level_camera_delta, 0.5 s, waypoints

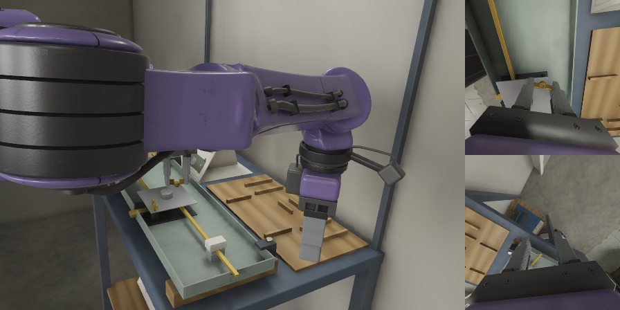R 134 312 468, 0 100 0, -27 0 -96, 49. L -119 392 835, 0 100 0, 98 0 22, 35. Base. Camera 483, 2 36 93, 100 -5 0

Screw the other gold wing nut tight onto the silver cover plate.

R500500501 L501500502500633500465 B500500500
